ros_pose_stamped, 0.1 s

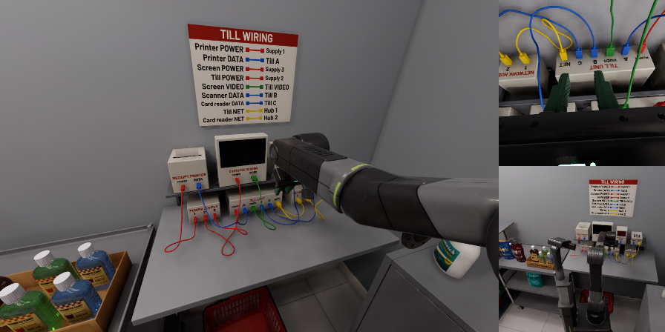R 236 459 1103, 13 49 -86, -97 25 0, 31. Base. Head 60 24. Camera -124 81 1426, 46 79 -41, 86 -51 0
pose: {position: {x: 0.2358, y: 0.4591, z: 1.1025}, orientation: {x: -0.591, y: 0.763, z: 0.161, w: 0.206}}
gripper: {position: 0.0307}
base: {forward: 0.0000, left: 0.0000, turn_left: 0.000}
head: {pan: 1.041, tilt: 0.419}

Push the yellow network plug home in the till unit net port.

pose: {position: {x: 0.2641, y: 0.4254, z: 1.0713}, orientation: {x: -0.592, y: 0.764, z: 0.157, w: 0.206}}
base: {forward: 0.0000, left: 0.0002, turn_left: 0.000}
head: {pan: 1.038, tilt: 0.420}
